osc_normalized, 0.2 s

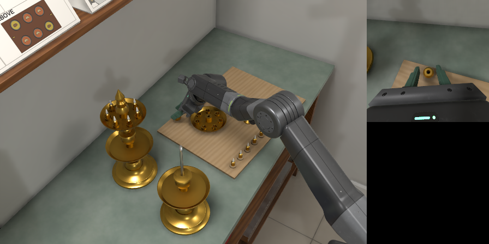R 777 -456 848, 64 0 -77, 0 -100 0, 42. Base. Camera 346 550 1912, 26 -65 -72, -94 -34 -4

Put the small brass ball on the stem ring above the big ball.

[0.000, 0.001, -0.092, 0.000, 0.000, 0.000, 0.23, 0.000, 0.000, 0.000]
